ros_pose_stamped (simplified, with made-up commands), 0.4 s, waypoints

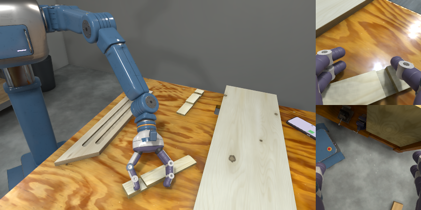R 515 -397 210, 24 33 -92, 88 -47 6, 126, tips 0 -75 146, 12 74 147, -12 74 147. L 836 231 33, 75 -35 -56, -38 -92 6, 68, tips 0 43 146, 12 -42 147, -12 -42 147. Camera 1152 16 532, -69 49 -53, 56 83 4
right_pose: {position: {x: 0.5147, y: -0.3966, z: 0.2102}, orientation: {x: -0.836, y: -0.508, z: -0.190, w: 0.079}}
right_gripper: {position: 0.1261}
right_thumb: {thumb_x: 0.0000, thumb_y: -0.0749, thumb_z: 0.1456}
right_index: {index_x: 0.0115, index_y: 0.0737, index_z: 0.1467}
right_middle: {middle_x: -0.0115, middle_y: 0.0737, middle_z: 0.1467}
left_pose: {position: {x: 0.8360, y: 0.2312, z: 0.0331}, orientation: {x: 0.868, y: -0.159, z: 0.455, w: 0.119}}
left_gripper: {position: 0.0682}
left_thumb: {thumb_x: 0.0000, thumb_y: 0.0429, thumb_z: 0.1458}
left_index: {index_x: 0.0115, index_y: -0.0423, index_z: 0.1465}
left_middle: {middle_x: -0.0115, middle_y: -0.0423, middle_z: 0.1465}

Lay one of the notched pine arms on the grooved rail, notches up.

right_pose: {position: {x: 0.5145, y: -0.3966, z: 0.2098}, orientation: {x: -0.836, y: -0.508, z: -0.189, w: 0.079}}
right_index: {index_x: 0.0115, index_y: 0.0736, index_z: 0.1468}
right_middle: {middle_x: -0.0115, middle_y: 0.0736, middle_z: 0.1468}
left_pose: {position: {x: 0.7712, y: 0.2390, z: 0.0318}, orientation: {x: 0.863, y: -0.325, z: 0.346, w: 0.172}}
left_gripper: {position: 0.0683}
left_thumb: {thumb_x: 0.0000, thumb_y: 0.0432, thumb_z: 0.1458}
left_index: {index_x: 0.0115, index_y: -0.0420, index_z: 0.1467}
left_middle: {middle_x: -0.0115, middle_y: -0.0420, middle_z: 0.1467}
